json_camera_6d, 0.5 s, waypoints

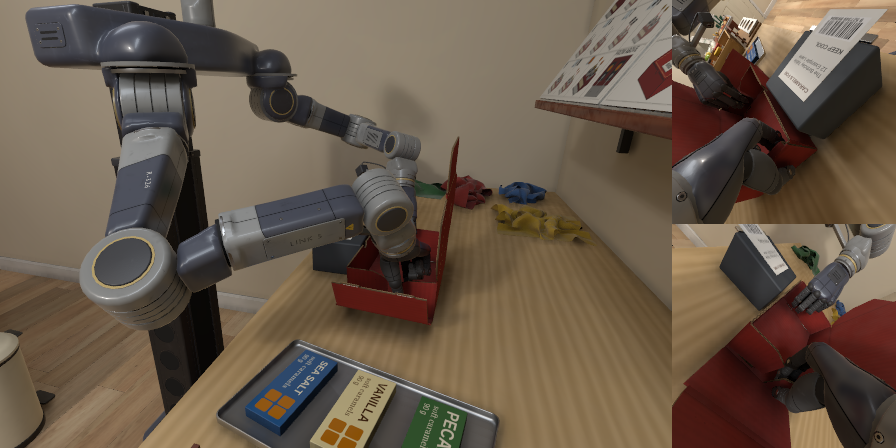R 118 130 652, 21 94 27, 27 -32 91, 0, tips 18 38 125, 23 50 124, 6 49 122, -10 43 56, -22 42 51. L 146 54 871, 21 90 37, 36 -43 83, 3, tips 16 -35 124, 23 -53 123, 5 -53 121, -11 -48 63, -22 -41 51. Base. Camera 378, -1 -94 -34
{"right": {"position": [0.118, 0.130, 0.652], "rotation": [-0.940, 0.115, 0.320, 0.269, -0.325, 0.907], "gripper": 0.000, "thumb": [0.018, 0.038, 0.125], "index": [0.023, 0.050, 0.124], "middle": [0.006, 0.049, 0.122], "ring": [-0.010, 0.043, 0.056], "little": [-0.022, 0.042, 0.051]}, "left": {"position": [0.146, 0.054, 0.871], "rotation": [-0.907, 0.041, 0.420, 0.364, -0.426, 0.828], "gripper": 0.003, "thumb": [0.016, -0.035, 0.124], "index": [0.023, -0.053, 0.123], "middle": [0.005, -0.053, 0.121], "ring": [-0.011, -0.048, 0.063], "little": [-0.022, -0.041, 0.051]}, "base": [0.000, 0.000, 0.000]}

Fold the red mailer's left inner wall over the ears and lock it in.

{"right": {"position": [0.118, 0.133, 0.650], "rotation": [-0.938, 0.111, 0.328, 0.278, -0.323, 0.904], "gripper": 0.000, "thumb": [0.018, 0.068, 0.111], "index": [0.021, 0.044, 0.121], "middle": [0.004, 0.028, 0.107], "ring": [-0.010, 0.044, 0.057], "little": [-0.022, 0.042, 0.051]}, "left": {"position": [0.146, 0.058, 0.874], "rotation": [-0.919, 0.052, 0.390, 0.356, -0.310, 0.881], "gripper": 0.000, "thumb": [0.019, -0.067, 0.108], "index": [0.021, -0.043, 0.118], "middle": [0.006, -0.047, 0.117], "ring": [-0.011, -0.046, 0.061], "little": [-0.022, -0.042, 0.051]}, "base": [0.000, 0.000, -0.001]}
